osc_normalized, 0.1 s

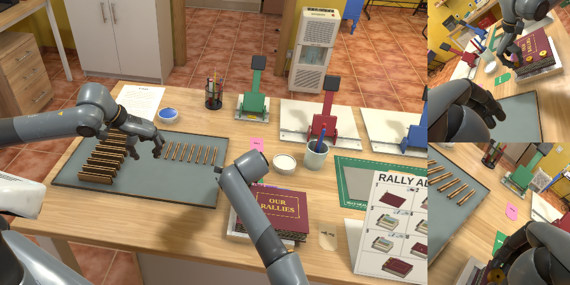R 666 -84 92, -2 0 -100, 96 29 -2, 16, tips 16 31 123, 25 63 124, 6 64 125, -13 41 58. L 516 173 225, 1 1 -100, -76 65 0, 37, tips 16 -20 123, 26 -74 125, 6 -73 124, -13 -40 66. Base. Camera 12 -329 870, 66 37 -65, 50 -86 3

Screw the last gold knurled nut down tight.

[0.002, 0.002, 0.006, -0.007, 0.008, -0.343, 0.98, 0.000, 0.000, 0.000, 0.000, 0.000, 0.000, 0.000, 0.000, 0.000, 0.000, 0.000, 0.000, 0.000, 0.000, 0.000, 0.000, 0.000, 0.000, 0.23, 0.000, 0.000, 0.000, 0.000, 0.000, 0.000, 0.000, 0.000, 0.000, 0.000, 0.000, 0.000, 0.000, 0.000, 0.000]
